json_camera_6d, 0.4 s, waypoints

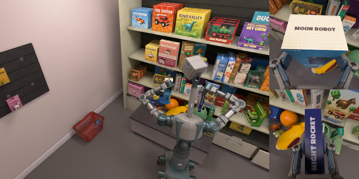R 792 29 1936, 15 22 96, 98 11 -17, 34. L 403 -63 1986, 17 -1 98, 98 10 -17, 92. Base. Camera 2153, 0 -81 -59
{"right": {"position": [0.792, 0.029, 1.936], "rotation": [0.142, -0.969, 0.202, 0.979, 0.107, -0.173], "gripper": 0.034}, "left": {"position": [0.403, -0.063, 1.986], "rotation": [0.098, -0.995, -0.030, 0.980, 0.101, -0.170], "gripper": 0.092}, "base": [0.000, 0.000, 0.000]}

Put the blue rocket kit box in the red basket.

{"right": {"position": [0.794, 0.030, 1.934], "rotation": [0.142, -0.969, 0.204, 0.979, 0.108, -0.172], "gripper": 0.031}, "left": {"position": [0.405, -0.064, 1.983], "rotation": [0.099, -0.995, -0.035, 0.980, 0.103, -0.170], "gripper": 0.086}, "base": [0.016, 0.099, 0.109]}
